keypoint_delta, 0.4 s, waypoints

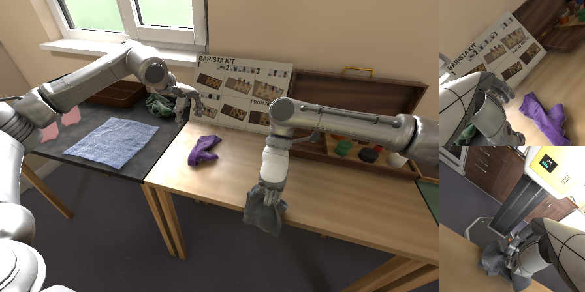R 148 485 328, -1 100 0, -34 -1 -94, 0, tips 18 47 132, 25 63 136, 6 62 135, -11 47 60. L -102 382 573, 0 100 0, -57 0 -82, 69, tips 12 -8 134, 25 -94 136, 7 -93 136, -11 -43 72. Base. Head 17 41. Camera 547, 0 66 75, 100 0 0

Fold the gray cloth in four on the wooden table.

R506511516499500501500500501t501516493i498487495m500491496r500499500 L500500500497500496502500504t500500500i500500500m500500500r500500499 B500500500
